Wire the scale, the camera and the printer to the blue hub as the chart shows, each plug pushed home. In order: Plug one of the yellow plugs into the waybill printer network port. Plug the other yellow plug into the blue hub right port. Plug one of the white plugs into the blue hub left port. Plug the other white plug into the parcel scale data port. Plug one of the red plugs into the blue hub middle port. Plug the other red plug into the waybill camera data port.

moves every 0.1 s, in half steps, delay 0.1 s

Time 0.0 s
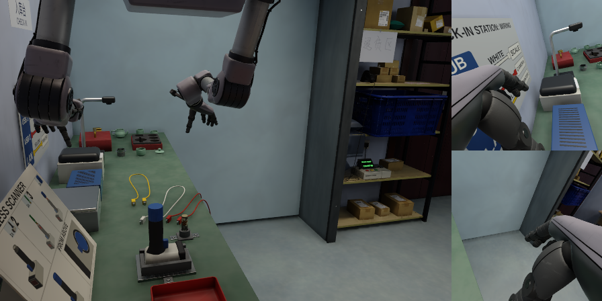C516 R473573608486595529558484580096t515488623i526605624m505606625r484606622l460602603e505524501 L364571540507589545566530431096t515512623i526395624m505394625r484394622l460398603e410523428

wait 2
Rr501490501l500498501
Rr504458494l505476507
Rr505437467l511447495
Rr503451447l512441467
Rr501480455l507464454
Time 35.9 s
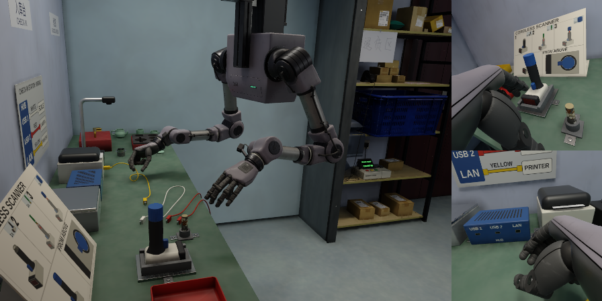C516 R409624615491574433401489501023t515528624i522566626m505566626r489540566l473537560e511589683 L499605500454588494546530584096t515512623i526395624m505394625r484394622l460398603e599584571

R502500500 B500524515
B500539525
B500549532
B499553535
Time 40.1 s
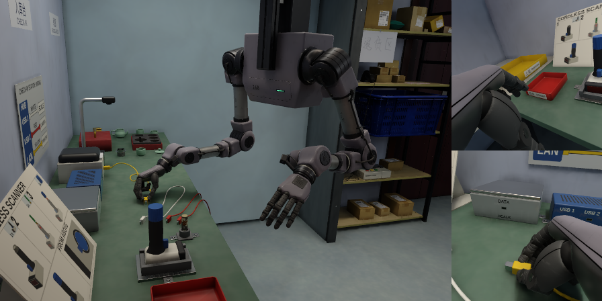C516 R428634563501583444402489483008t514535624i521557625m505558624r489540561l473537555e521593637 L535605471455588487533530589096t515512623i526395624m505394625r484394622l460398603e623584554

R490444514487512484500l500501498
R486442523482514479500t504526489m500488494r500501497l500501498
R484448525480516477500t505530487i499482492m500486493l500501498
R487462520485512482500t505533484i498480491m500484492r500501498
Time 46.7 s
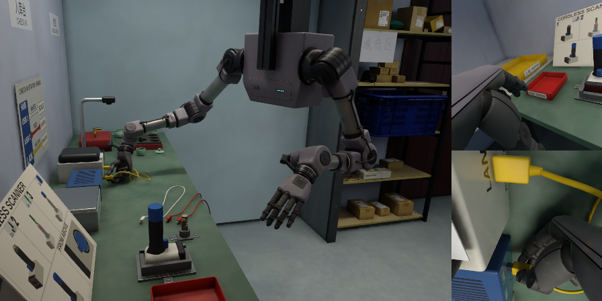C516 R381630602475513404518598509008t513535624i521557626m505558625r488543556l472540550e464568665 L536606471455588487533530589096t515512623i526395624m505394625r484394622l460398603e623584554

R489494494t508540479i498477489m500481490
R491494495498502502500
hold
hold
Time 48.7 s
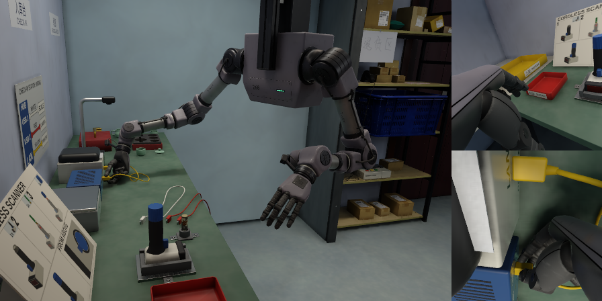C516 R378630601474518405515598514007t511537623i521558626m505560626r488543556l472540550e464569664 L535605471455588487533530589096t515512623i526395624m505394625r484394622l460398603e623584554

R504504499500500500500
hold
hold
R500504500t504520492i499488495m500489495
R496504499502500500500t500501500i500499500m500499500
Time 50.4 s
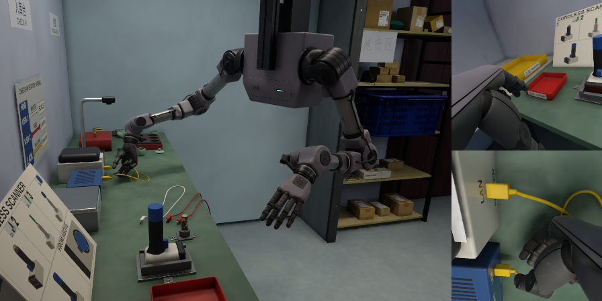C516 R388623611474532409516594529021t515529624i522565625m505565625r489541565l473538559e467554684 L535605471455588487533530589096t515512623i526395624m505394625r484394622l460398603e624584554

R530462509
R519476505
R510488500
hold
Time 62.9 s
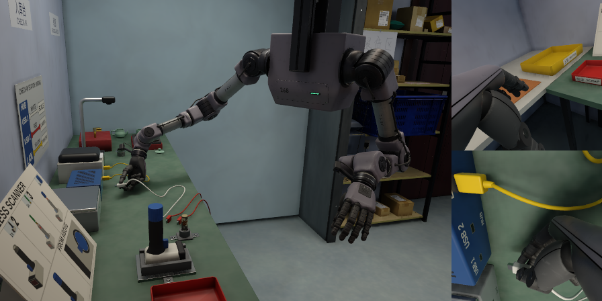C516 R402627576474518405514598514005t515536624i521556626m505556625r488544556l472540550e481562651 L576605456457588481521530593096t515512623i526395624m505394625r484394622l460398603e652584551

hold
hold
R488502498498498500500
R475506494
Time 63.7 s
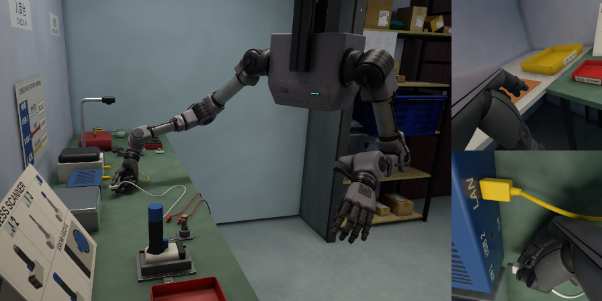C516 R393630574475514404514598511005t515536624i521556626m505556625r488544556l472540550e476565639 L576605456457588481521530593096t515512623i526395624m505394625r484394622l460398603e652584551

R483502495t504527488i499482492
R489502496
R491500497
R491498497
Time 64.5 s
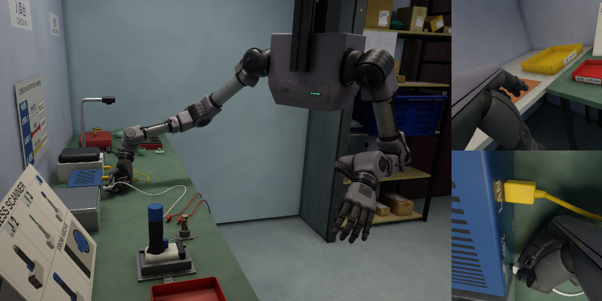C516 R389630573476515404514598512005t515536624i521556626m505556625r488544556l472540550e473565633 L576606456457588481521530593096t515512623i526395624m505394625r484394622l460398603e652584551

Ri498476488
hold
Rt507537480
R489494494502500502500
R487494492505500503500
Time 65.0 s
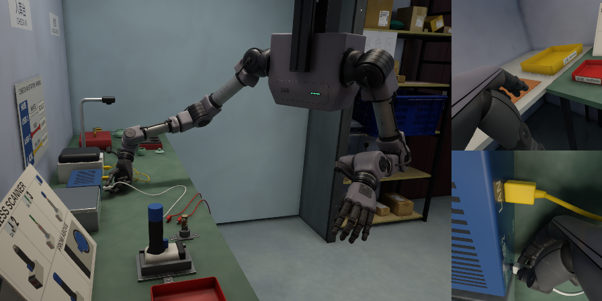C516 R389630573476516404514598513004t514537624i521556626m505556625r488544556l472540550e473565633 L576606456457588481521530593096t515512623i526395624m505394625r484394622l460398603e652584551

R486492490505502503500
R484492490505502503500
R480492489500500502500
R475490486496500501500
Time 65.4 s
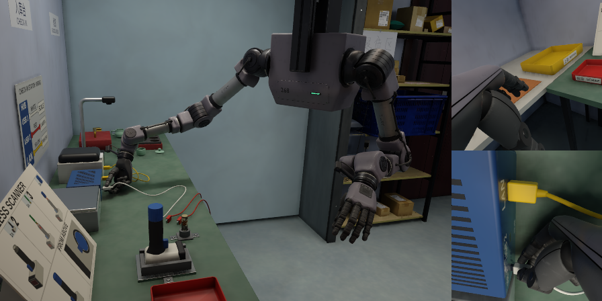C516 R389630573476518405514598516004t513537624i521555626m505557625r488544556l472540550e473566631 L576606456457588481521530593096t515512623i526395624m505394625r484394622l460398603e652584551

R473488484
R473486482496502503500t507537480i498478489m500481489
hold
R479486485498502502500
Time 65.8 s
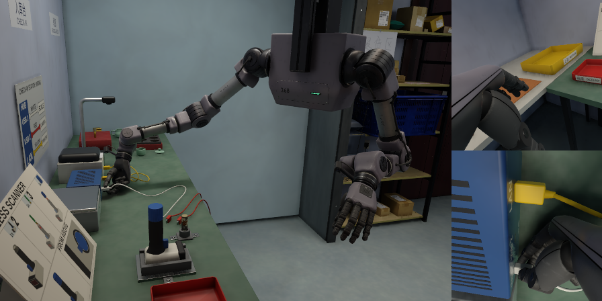C516 R387630572476517404514598514004t512538623i521556626m505558626r488544556l472540550e471565629 L577606456457589481521530593096t515512623i526395624m505394625r484394622l460398603e652584551

hold
hold
R488490490
R493494495
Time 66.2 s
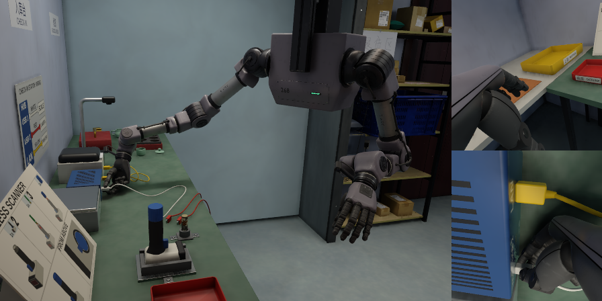C516 R387630572476517405514598514004t511538623i521556626m505558626r488544556l472540550e471565629 L576606456457588481521530593096t515512623i526395624m505394625r484394622l460398603e652584551

R500500498
R504502501
hold
Rt507533483i498479490m500482490
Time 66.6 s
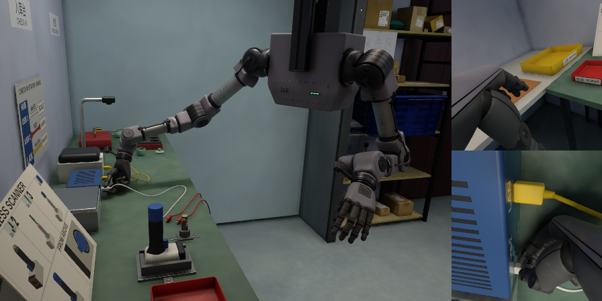C516 R387630572475517405513598514004t512538623i521556626m505558626r488544556l472540550e472566631 L575605456457588481521530593096t515512623i526395624m505394625r484394622l460398603e652584551

Rt506526489i499483493m500485493
Rt506529486i498481492m500484491
Rt505524490i499485494m500487493
R498502500t501509497i500495498m500495498
R496502499t499500500i500501500m500501500
R496502499506500499500
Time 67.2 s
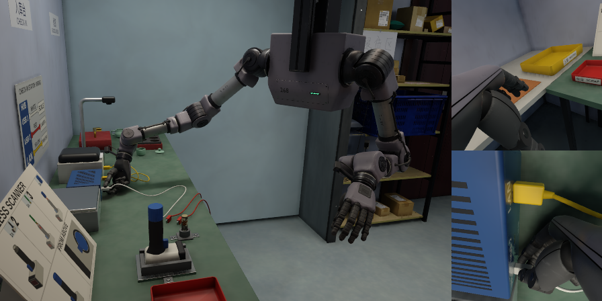C516 R387630572475517405514598514007t511536624i521557626m505558626r488544556l472540550e472566630 L576605456457588481521530593096t515512623i526395624m505394625r484394622l460398603e652584551

R496500499514500500500t500500499i500501500m500502500
R496498503518500501500i500501500
R499496508518500501500t501499500i500503500m500504500
R505496517512500500500t503496500i501506499m500505499r500499503l500499503
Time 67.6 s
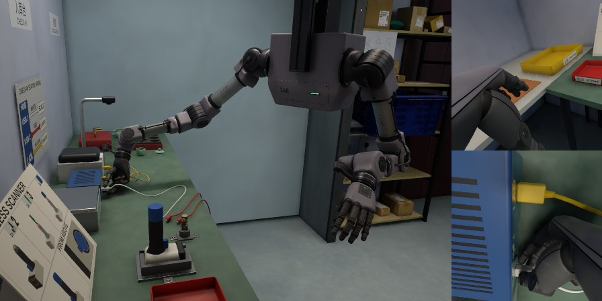C516 R387630573475529407514596526011t511534623i521559626m505561626r488544556l472540550e473566630 L576605456457588481521530593096t515512623i526395624m505394625r484394622l460398603e652584551

R511494529t504496500m500503499r500499505l501498505
R519488531t503497501i500503500r500499505l501498506
R527482530t501500501m500499500r500499505l500499505
R537472524r500499504l500499504
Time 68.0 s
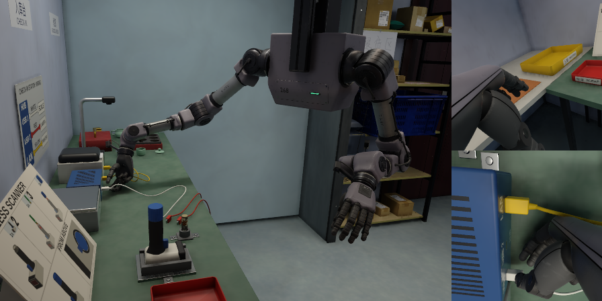C516 R391628579475531408514595528019t515530624i522564626m505563625r488542562l473538557e475564641 L576605456457588481521530593096t515512623i526395624m505394625r484394622l460398603e652584550

R542462521i500499500r500498504
R546452519
R541452515
R530462509r500500501
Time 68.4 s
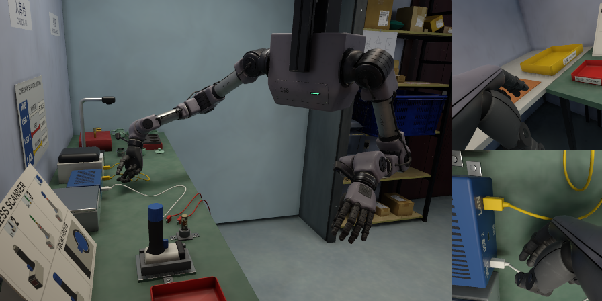C516 R400619583475531408514595528017t514531624i522563626m505563625r489540565l473537559e476549659 L576605456457588481521530593096t515512623i526395624m505394625r484394622l460398603e652584550

R517476503
R508488501t501500500
hold
hold
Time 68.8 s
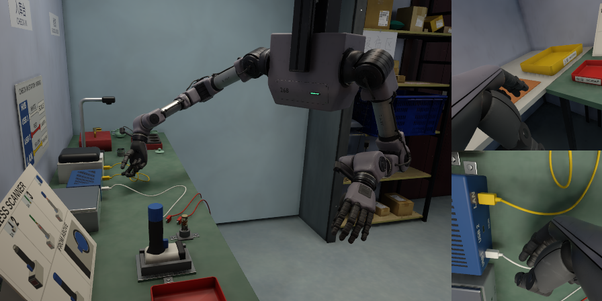C516 R403615584475531408514595528017t515531624i522563626m505563625r489540566l473537559e475542662 L576605456457588481521530593096t515512623i526395624m505394625r484394622l460398603e652584551

R500500500
Rt500499500i500501500m500501500
R505500495503496506500t500498500i500502500m500502500
R511498490506492511500
R520498485511488516500
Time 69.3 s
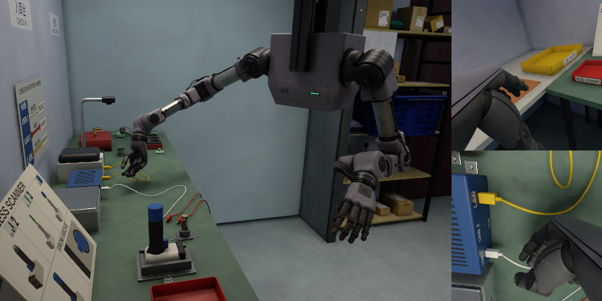C516 R403615583476531408511595530019t515530624i522564626m505564625r489540566l473537559e475542663 L576605456457588481521530593096t515512623i526395624m505394625r484394622l460398603e652584551

R525496478514484524500
R528496475517482528500
R528496475517482528500
R528498475517482528500
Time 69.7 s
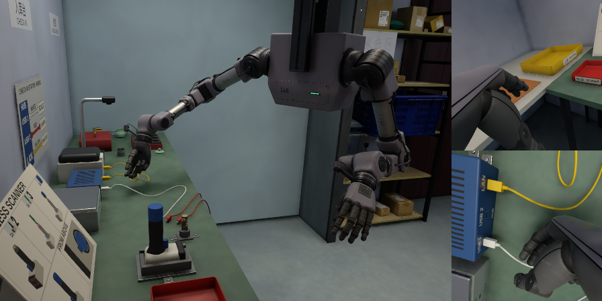C516 R409615579482538409490591540021t515529624i522565626m505565625r489540566l473537559e479546664 L576605456457588481521530593096t515512623i526395624m505394625r484394622l460398603e652584551

R528498473515482528500
R528498473515482528500
R528500473517482528500
R530502473517482530500
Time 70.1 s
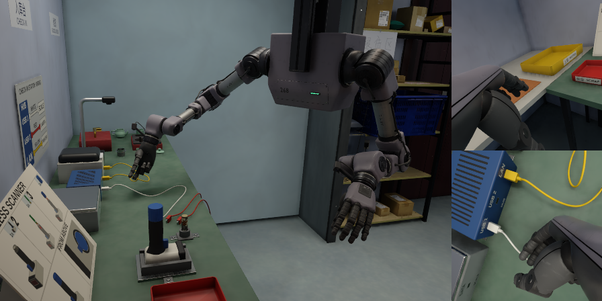C516 R415614573485546413465580548021t515529624i522565626m505565625r489540566l473537559e487557662 L576605456457588481521530593096t515512623i526395624m505394625r484394622l460398603e652584551

R530502473515482528500
R530504475517482528500
R530504475517482530500
R530504473517482530500
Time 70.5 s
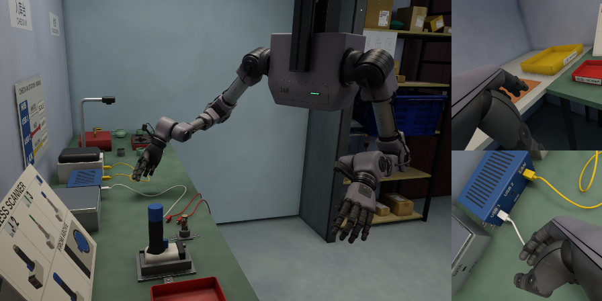C516 R422615567487556418440561551021t515529624i522565626m505565625r489540566l473537559e499571655 L575605456457588481521530593096t515512623i526395624m505394625r484394622l460398603e652584551

R530506473517482528500
R530508473517480528500
R530510473515482528500
R530510475515482528500
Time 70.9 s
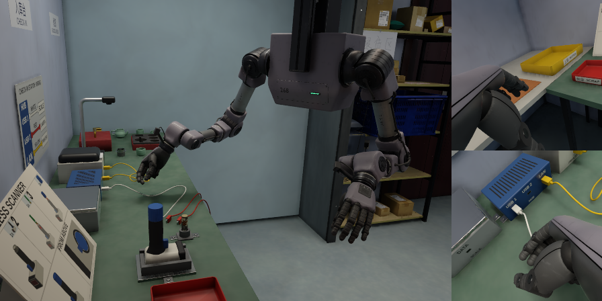C516 R428617562486562423424543549021t515529624i522565626m505565625r489540566l473537559e513583645 L576605456457588481521530593096t515512623i526395624m505394625r484394622l460398603e652584551

R532512474517482528500
R530512475517482528500
R530512473515482528500
R530514475515482528500
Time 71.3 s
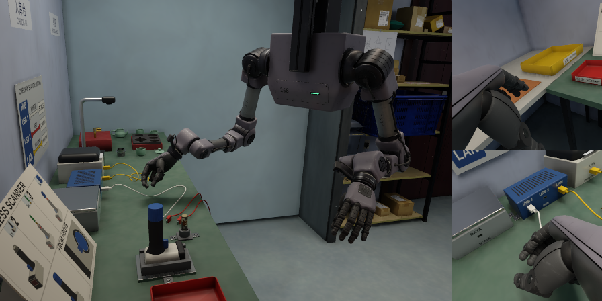C516 R435620557482568429411520541021t515529624i522565626m505565625r489540566l473537559e527589635 L576605456457588481521530593096t515512623i526395624m505394625r484394622l460398603e652584551

R530514475517482528500
R528514475514482526500
R525512478512484522500
R518508485509490517500
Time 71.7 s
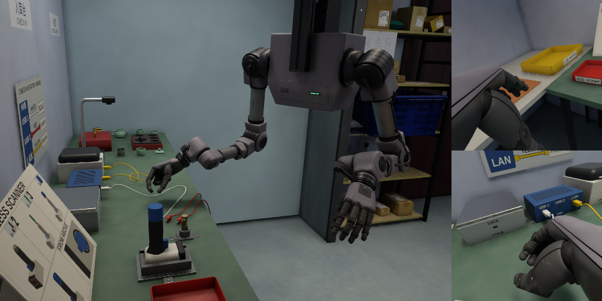C516 R441623551478573435404497529021t515529624i522565626m505565625r489540566l473537559e538591629 L576605456457588481521530593096t515512623i526395624m505394625r484394622l460398603e652584551

R513506492506494511500
hold
R502500500500498500500
hold
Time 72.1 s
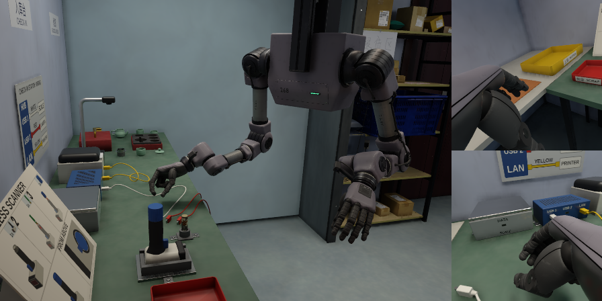C516 R443624550475574437404489525021t515529624i522565626m505565625r489540566l473537559e540591627 L576605456457588481521530593096t515512623i526395624m505394625r484394622l460398603e652584551

hold
B501501500
B505508500
R500500498 B513521501
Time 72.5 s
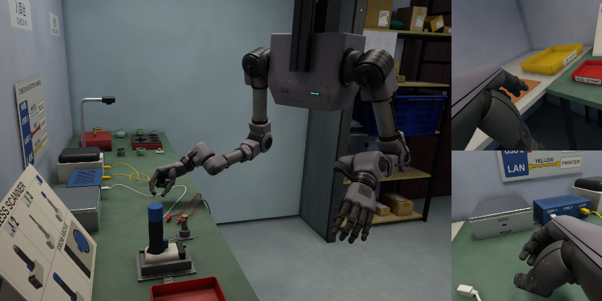C516 R443624549476574437404489525021t515529624i522565626m505565625r489540566l473537559e540591626 L576606455457588481521530593096t515512623i526395624m505394625r484394622l460398603e652584549

B520532501
B522536501
B519532501
B513520501
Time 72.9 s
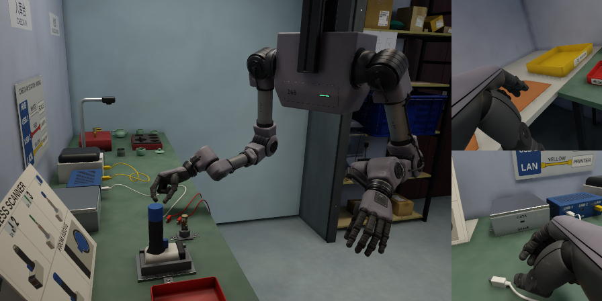C516 R449624531476574437404489524021t515529624i522565626m505565625r489540566l473537559e545591610 L581605438457588481521530593096t515512623i526395624m505394625r484394622l460398603e657584534

hold
hold
hold
hold
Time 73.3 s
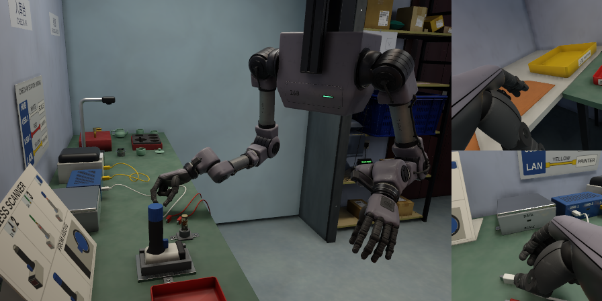C516 R449624530476574437404489524021t515529624i522565626m505565625r489540566l473537559e546591608 L582606437457588481521530593096t515512623i526395624m505394625r484394622l460398603e658584532

hold
hold
hold
hold
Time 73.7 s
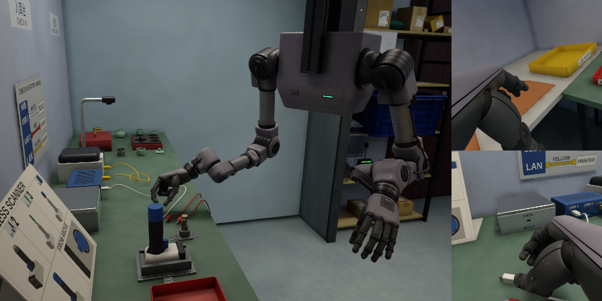C516 R449624530476574437404489524021t515529624i522565626m505565625r489540566l473537559e546591608 L582605437457588481521530593096t515512623i526395624m505394625r484394622l460398603e658584532

hold
R497506492504500499500
R493514485510500498500
R488522476514500498500
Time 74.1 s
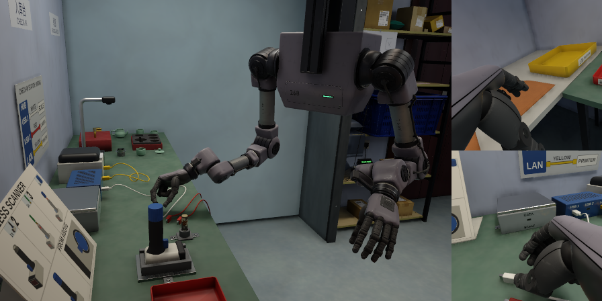C516 R448625528476576439404489524021t515529624i522565626m505565625r489540566l473537559e545592605 L582605437457588481521530593096t515512623i526395624m505394625r484394622l460398603e658584532

R487528470518500497500
R489530473516500499500
R490532477514502500500
R494528487
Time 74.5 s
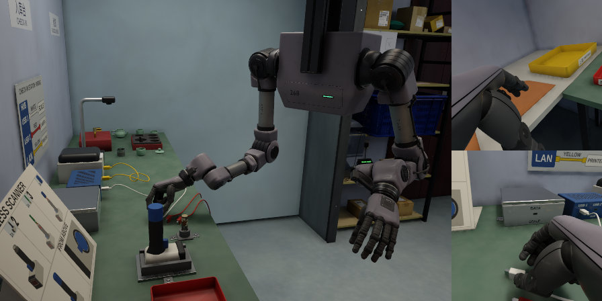C516 R445633523477583449404487523021t515529624i522565626m505565625r489540566l473537559e543593595 L582605437457588481521530593096t515512623i526395624m505394625r484394622l460398603e658584532

R496524490504500499500
R499516496
R500510498
R500504500
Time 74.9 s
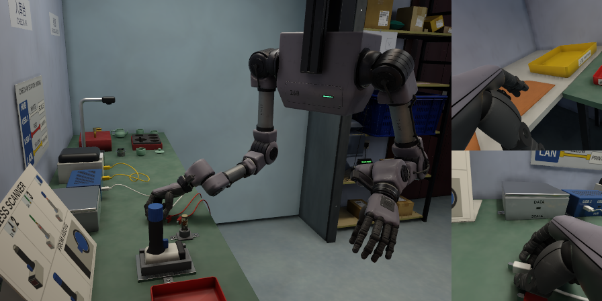C516 R445636522477584450403487523021t515529624i522565626m505565625r489540566l473537559e542594593 L582605437457588481521530593096t515512623i526395624m505394625r484394622l460398603e658584532

hold
hold
Rt500504500i500495500m500496500
Rt500506500i499494500m500495500
Ri499493500m500495500
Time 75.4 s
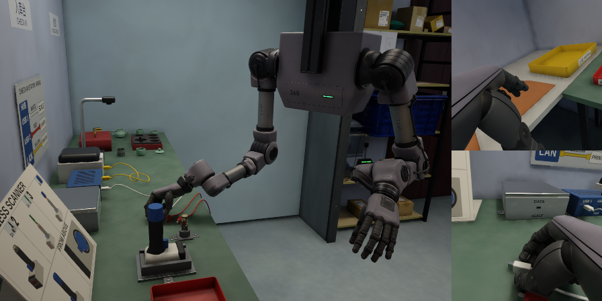C516 R445636522477584450403487523014t515532625i522561626m505562625r489540566l473537559e542594593 L582605437457588481521530593096t515512623i526395624m505394625r484394622l460398603e658584532

Rt500505500i499493500m500495500
Rt500505500i499493500m500495500
Rt500500499i500498499m500494500
Rt500503499i500495498m500498499
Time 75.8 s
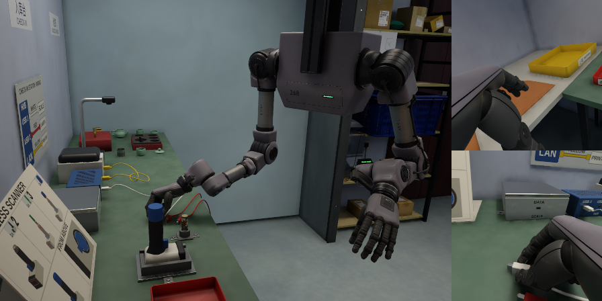C516 R445636522477584450404487523008t515534625i521557627m505558626r489540566l473537559e542594593 L582605437457588481521530593096t515512623i526395624m505394625r484394622l460398603e658584532

Rt502519494i499488496m500493496r500500498l500500499
Rt504533485i499482493m500487492r500500497l500500498
Rt506541478i498477489m500482490r500500497l500500497
R500498500500500498500i498476488r500500497
